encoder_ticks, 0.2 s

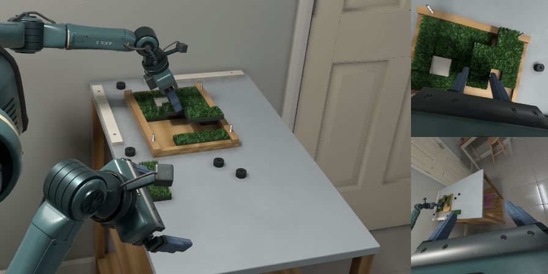R joints -14 53 59 140 -84 89 29, 332 -337 368, 70 40 -59, 18 -90 -40, 110. L joints 52 54 -54 64 -113 59 6, 598 465 82, 42 0 -91, 1 -100 0, 47. Torso joints 467. Base. Camera 85 -1105 1001, 31 79 -53, 94 -32 7
1887,2651,2724,3643,1090,3062,2374,110,2643,2659,1428,2775,761,2723,2116,47,467,0,0,2048

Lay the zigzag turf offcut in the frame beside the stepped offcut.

1887,2651,2724,3644,1090,3062,2373,110,2637,2651,1427,2760,761,2710,2107,37,467,0,0,2048
